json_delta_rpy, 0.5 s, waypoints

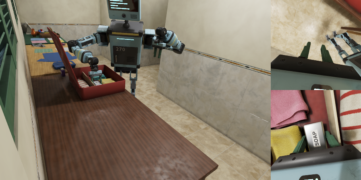R 504 -214 25, 28 19 -94, 57 -82 0, 64. L 407 306 295, 5 -5 -100, -65 -76 1, 36. Base. Camera 1814 135 654, -89 0 -45, -3 100 6

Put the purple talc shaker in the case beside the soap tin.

{"right": {"position": {"x": -2.3, "y": -2.2, "z": 31.3}}, "left": {"position": {"x": 0.0, "y": -0.1, "z": 0.2}}, "base": {"forward": 0.0, "left": 0.1, "turn_left": 0.0}}
